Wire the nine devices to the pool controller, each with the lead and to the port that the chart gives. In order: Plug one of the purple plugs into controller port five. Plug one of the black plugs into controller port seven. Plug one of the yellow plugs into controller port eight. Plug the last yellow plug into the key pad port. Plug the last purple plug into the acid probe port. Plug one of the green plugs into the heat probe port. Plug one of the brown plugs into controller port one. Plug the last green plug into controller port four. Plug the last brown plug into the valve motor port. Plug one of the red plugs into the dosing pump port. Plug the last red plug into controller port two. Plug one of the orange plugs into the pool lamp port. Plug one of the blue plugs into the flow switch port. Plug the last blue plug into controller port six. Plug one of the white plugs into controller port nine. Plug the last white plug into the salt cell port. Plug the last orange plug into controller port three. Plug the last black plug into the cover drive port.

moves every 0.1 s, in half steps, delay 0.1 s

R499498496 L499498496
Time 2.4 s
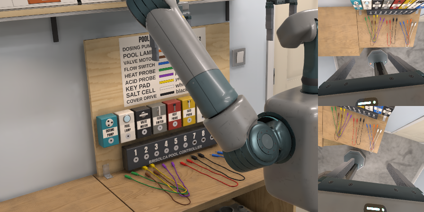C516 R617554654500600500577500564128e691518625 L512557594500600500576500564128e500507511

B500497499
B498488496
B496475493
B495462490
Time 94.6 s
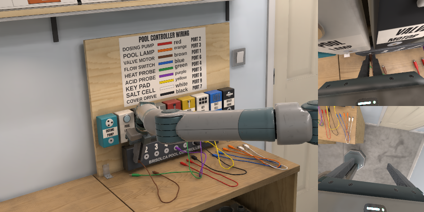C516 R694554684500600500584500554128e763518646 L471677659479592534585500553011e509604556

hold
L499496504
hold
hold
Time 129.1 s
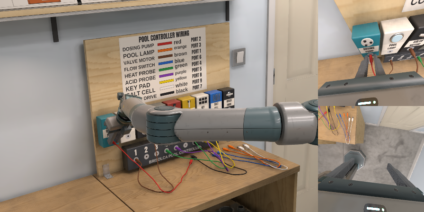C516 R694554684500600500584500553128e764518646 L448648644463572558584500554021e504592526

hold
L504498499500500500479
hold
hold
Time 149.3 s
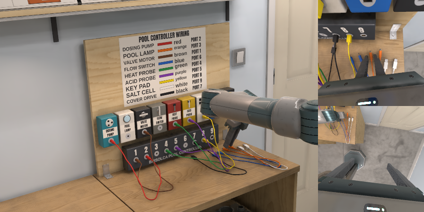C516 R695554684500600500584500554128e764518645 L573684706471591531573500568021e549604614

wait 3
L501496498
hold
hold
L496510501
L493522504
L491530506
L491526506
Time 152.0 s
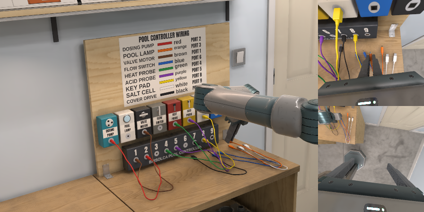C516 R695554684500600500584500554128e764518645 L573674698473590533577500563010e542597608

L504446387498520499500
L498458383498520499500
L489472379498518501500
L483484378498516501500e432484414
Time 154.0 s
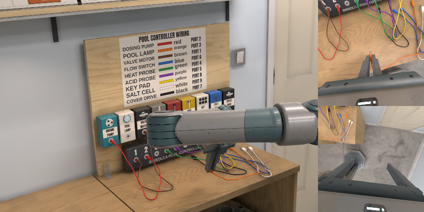C516 R694554684500600500584500554128e764518646 L539671613483591539591499542010e505594515

L400504427
L401504429
L399504429
L399504429
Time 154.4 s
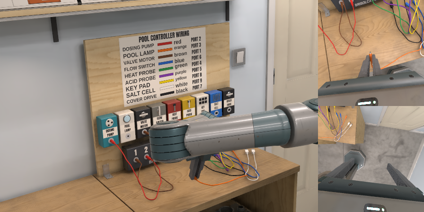C516 R694554684500600500584500554128e764518646 L523672602483591539591499542010e509595494

L398504427
L406502431
L421502442
L443500457
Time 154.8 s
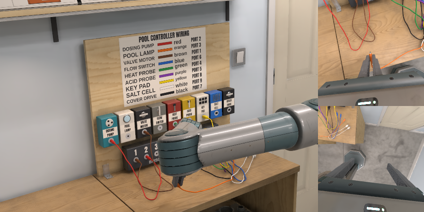C516 R694554684500600500584500554128e764518646 L507673591483591539591499542010e515596480

hold
L487498489
hold
hold
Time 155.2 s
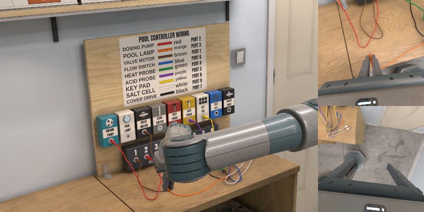C516 R694554684500600500584500554128e764518646 L502673587483591539591499542010e516596477

hold
hold
hold
hold
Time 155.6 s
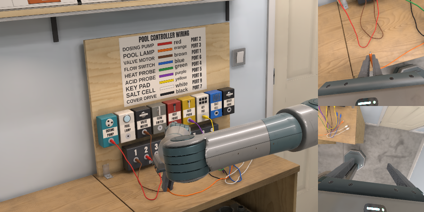C516 R694554684500600500584500554128e764517646 L502673587482591539591500542010e516596477

L504498501
hold
hold
hold
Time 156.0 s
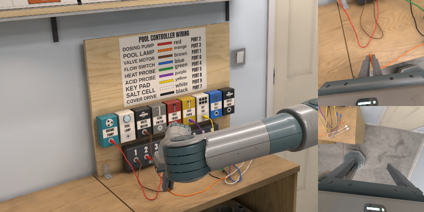C516 R694554684500600500584500554128e764517646 L502673587482591539591500542010e516596477

hold
L494488493
L484476486
L471458476
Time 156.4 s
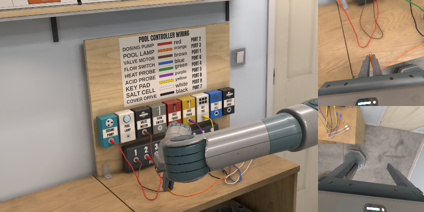C516 R694554684500600500584500554128e764518646 L502673587483591539591500542010e516596477

L461448469e517504469
L456440464e519506468
L455440462e519506470
L460444467e517504477
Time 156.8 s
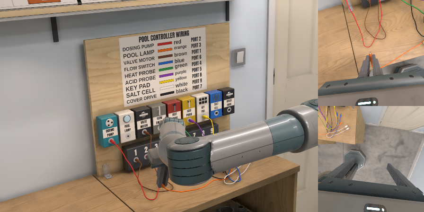C516 R694554684500600500584500554128e763518646 L495665582483591539591500542010e520597471

L468454473e512502484
L479470483
hold
hold
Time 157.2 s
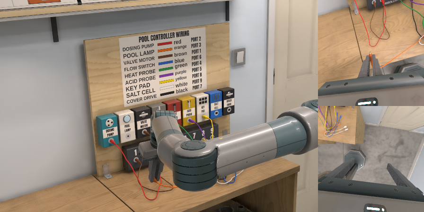C516 R694554684500600500584500554128e763518646 L490659578483590539591500542010e521597469

hold
hold
hold
L492494492
L477490483
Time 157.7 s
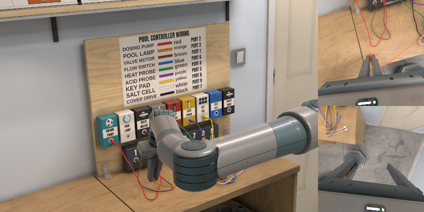C516 R694554684500600500584500554128e763518646 L490658578482591539591500542010e521597469

L459486471
L447482464
L438480458
L435478457
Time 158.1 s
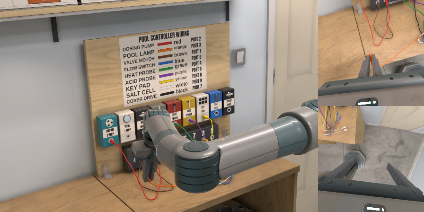C516 R694554684500600500584500554128e763518646 L483657574483591539591499542010e523597467

L433478455499500502500
L433478455
L433478455
L435478457
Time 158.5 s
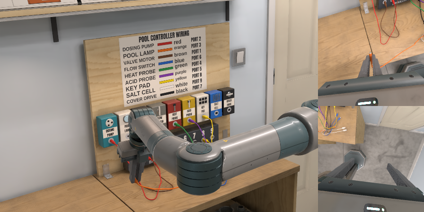C516 R694554684500600500584500554128e763518646 L473654567482591538591500542010e523597465

L445482463
L455484468
L472488480
hold
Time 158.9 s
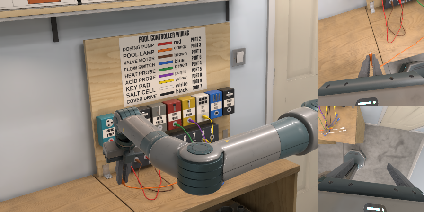C516 R694554684500600500584500554128e763518646 L464651561482591538591500542010e524597465

hold
hold
hold
hold
hold
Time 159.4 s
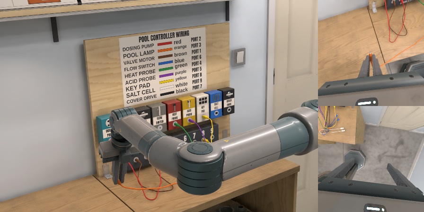C516 R694554684500600500584500554128e763518646 L462651560482591538591500542010e524597465

L504490514
L506480531
L508468554
L510460572
L512458586
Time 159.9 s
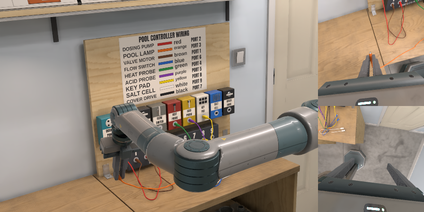C516 R694554684500600500584500554128e763518646 L463647567482591538591500542010e520596470

L514462593500498500500
L513474600
L513486606502496499500e463476582
L512496609502494499500e465476588
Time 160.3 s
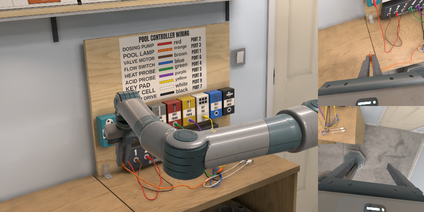C516 R694554684500600500584500554128e763518646 L464643580482591538591500542010e516594478

L512502610e466472591
L512504610501494502500e468478593
L512504610501494502500e471480596
L512504610501494502500e474482600
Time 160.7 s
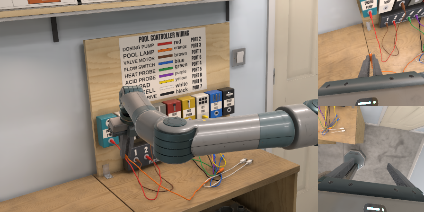C516 R694554684500600500584500554128e763518646 L466644600481591537589500546010e509589495

L512506610501494502500
L510506611501494502500
L510506611500492500500
L510506611
